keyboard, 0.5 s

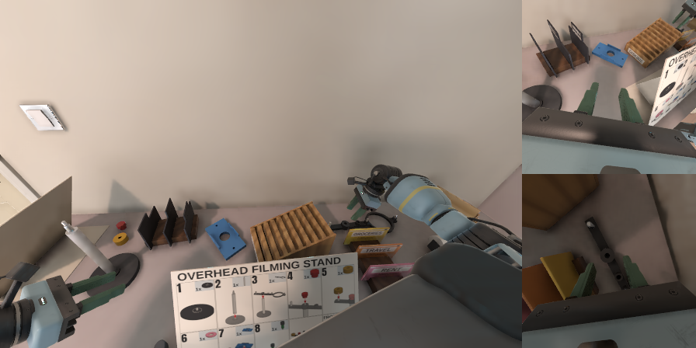R 390 559 513, -26 96 4, 13 -1 99, 50. L -339 436 181, 45 58 68, 83 0 -56, 38. Base. Head -21 35. Camera 654, 0 58 82, 100 0 0

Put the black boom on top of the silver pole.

R> a6 f53 s5
